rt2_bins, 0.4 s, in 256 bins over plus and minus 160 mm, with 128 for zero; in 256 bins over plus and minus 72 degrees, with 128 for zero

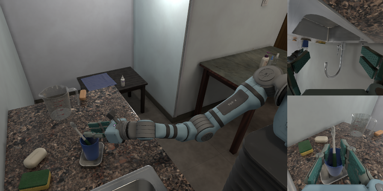R 654 -427 156, 67 -66 -35, -71 -71 -1, 28. L 527 239 97, 63 -67 -38, 69 72 -12, 120. Camera 719 149 700, -36 -74 -56, -90 43 2

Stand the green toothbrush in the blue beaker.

0 100 155 147 128 127 128 111 128 128 128 128 128 128 0
